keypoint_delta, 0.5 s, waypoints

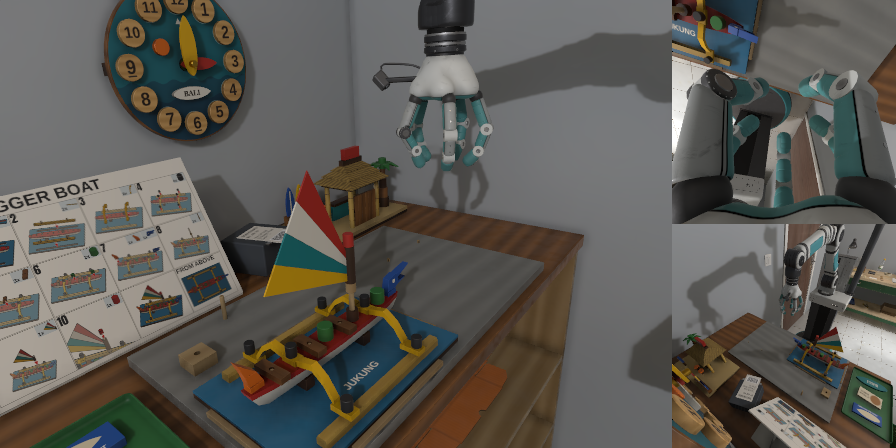R 158 154 698, 0 100 -1, 97 0 23, 60, tips 0 -38 147, 36 -12 146, 23 31 147, -22 30 146, -36 -11 147. Base. Camera 432, -2 35 94, 100 6 0

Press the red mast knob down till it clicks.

R506500505496500499504500501t500500500i500500500m500500499r499501500l500500500 B500500500
